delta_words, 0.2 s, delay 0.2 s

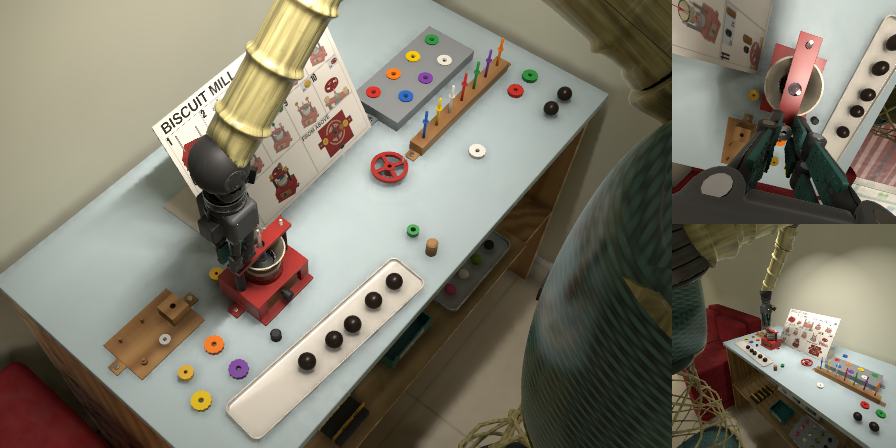R -162 1092 690, 0 100 0, 77 0 -64, 15. Base. Camera 2062, 0 83 56, 100 0 0

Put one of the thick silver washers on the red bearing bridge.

R down 17 close 15 B500500500
